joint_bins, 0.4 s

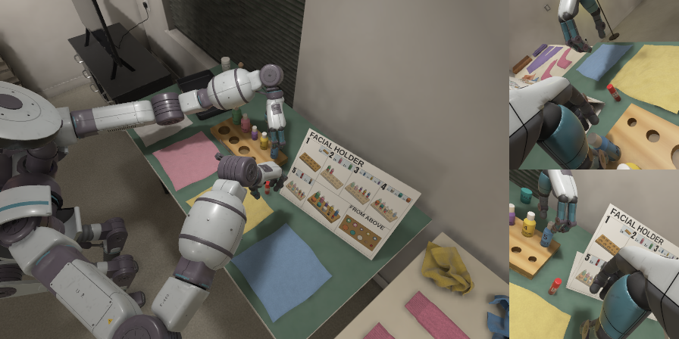R joints 135 65 -86 109 -103 69 -144, 773 -298 185, 0 0 -100, 98 20 0, 48, tips 21 24 153, 30 92 154, 6 92 155. L joints 114 2 -37 42 78 -99 -66, 924 -65 139, 0 -4 -100, 19 98 -4, 45, tips 21 -25 153, 30 -91 155, 6 -91 155. Torso joints 279. Base. Camera 506 -806 1054, 25 55 -80, 91 -42 -1

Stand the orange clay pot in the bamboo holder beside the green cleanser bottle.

128 127 128 127 128 128 128 103 128 128 128 128 128 128 128 128 128 137 146 120 137 140 129 141 161 128 140 128 128 117 128 128 117 128 128 128 128 128
